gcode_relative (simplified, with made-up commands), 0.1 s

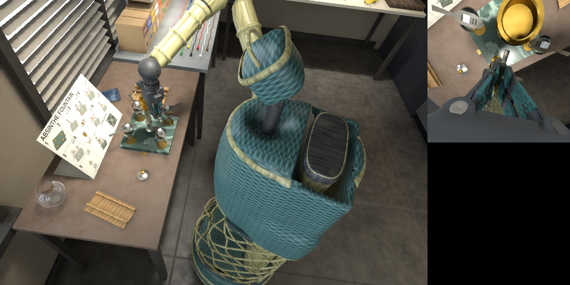R 551 -104 1000, 0 0 -100, -48 -88 -1, 11. Base. Camera 34 593 1869, 19 -59 -78, -92 -39 7

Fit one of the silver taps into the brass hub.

G91 G1 X2.2 Y-0.5 Z-0.3 A0.0 B0.0 C0.0 S0.4
